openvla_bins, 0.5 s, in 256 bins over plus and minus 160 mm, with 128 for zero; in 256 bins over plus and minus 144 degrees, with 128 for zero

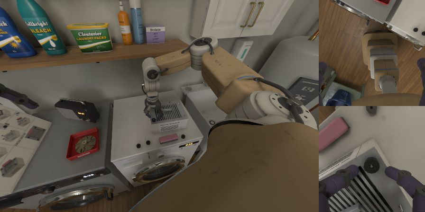R -36 68 644, -1 72 70, -92 -27 27, 37, tips 0 -27 146, 0 27 146. L -339 31 197, 0 72 70, 71 -49 51, 126, tips 0 75 146, 0 -74 147. Base. Head -45 44. Camera 646, 0 -72 -70

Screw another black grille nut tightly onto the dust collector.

101 145 100 128 96 97 75 128 128 128 128 128 128 128 128 128 128 128 128 255 128 128 128 128 128 128 128 128 128 128 128
